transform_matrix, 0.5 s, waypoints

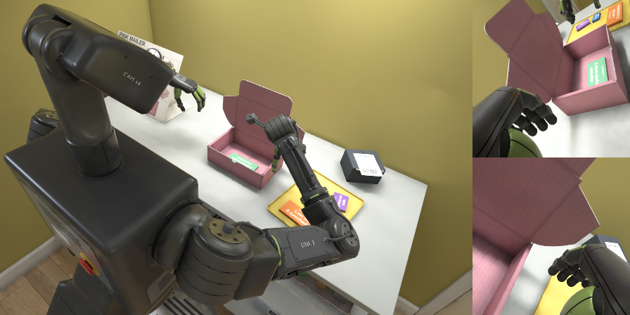R 535 -100 949, 0 1 -100, 100 -6 0, 74, tips 15 2 124, 21 92 125, 4 92 125, -12 92 122, -27 93 107. L 550 317 967, 9 -19 -98, -43 88 -21, 52, tips 15 -13 124, 21 -80 125, 4 -80 125, -13 -81 122, -27 -83 109. Base. Camera -123 -347 1565, 62 41 -67, 59 -80 7
right matrix: 0.057 0.998 0.005 0.535 0.998 -0.057 0.007 -0.100 0.007 0.005 -1.000 0.949; gripper: 0.074; thumb: 0.015 0.002 0.124; index: 0.021 0.092 0.125; middle: 0.004 0.092 0.125; ring: -0.012 0.092 0.122; little: -0.027 0.093 0.107
left matrix: -0.899 -0.430 0.086 0.550 -0.439 0.878 -0.191 0.317 0.007 -0.210 -0.978 0.967; gripper: 0.052; thumb: 0.015 -0.013 0.124; index: 0.021 -0.080 0.125; middle: 0.004 -0.080 0.125; ring: -0.013 -0.081 0.122; little: -0.027 -0.083 0.109
base: 0.000 0.000 0.000

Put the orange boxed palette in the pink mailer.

right matrix: 0.122 0.993 0.002 0.466 0.992 -0.122 0.008 -0.224 0.008 0.001 -1.000 0.909; gripper: 0.081; thumb: 0.015 0.000 0.124; index: 0.021 0.094 0.125; middle: 0.004 0.094 0.125; ring: -0.012 0.095 0.122; little: -0.027 0.096 0.107
left matrix: -0.899 -0.430 0.086 0.549 -0.439 0.878 -0.191 0.317 0.007 -0.209 -0.978 0.968; ring: -0.012 -0.081 0.122
